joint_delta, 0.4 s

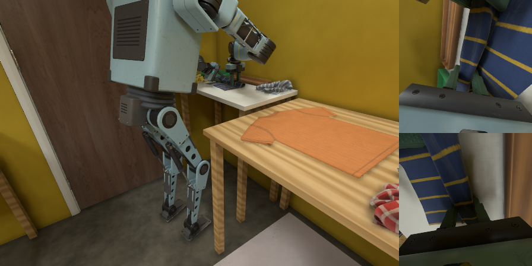R joints 71 16 -71 83 55 -92 -15, 480 -58 816, 0 1 -100, 97 -26 0, 37. L joints 27 13 -40 107 -11 -57 -58, 505 62 828, 79 -21 -58, -55 16 -82, 28. Torso joints 476. Base. Camera -597 -796 1127, 63 63 -44, 69 -73 -6

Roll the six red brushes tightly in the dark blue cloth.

R500500500500500500500499 L500500500500500500500499 B500500500
